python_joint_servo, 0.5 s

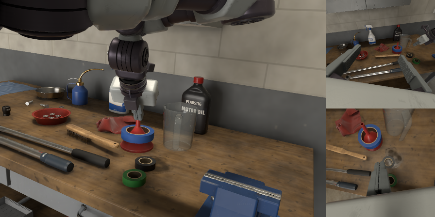R joints 106 68 -118 132 -75 -39 -3, 470 -405 152, 52 -25 -81, -44 -90 0, 0. L joints 44 36 -29 138 -56 -32 -107, 503 6 337, 60 -77 -21, -79 -53 -32, 104. Torso joints 837. Camera -236 -240 394, 91 -30 -28, -29 -95 7
right.servo_j([1.853, 1.194, -2.051, 2.300, -1.305, -0.687, -0.060])
right.gripper.move(0.000)
left.servo_j([0.776, 0.635, -0.500, 2.409, -0.977, -0.556, -1.872])
left.gripper.move(0.104)
torso.move(0.837)

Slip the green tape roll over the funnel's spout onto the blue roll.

right.servo_j([1.627, 1.148, -2.138, 2.380, -1.249, -0.973, 0.108])
right.gripper.move(0.056)
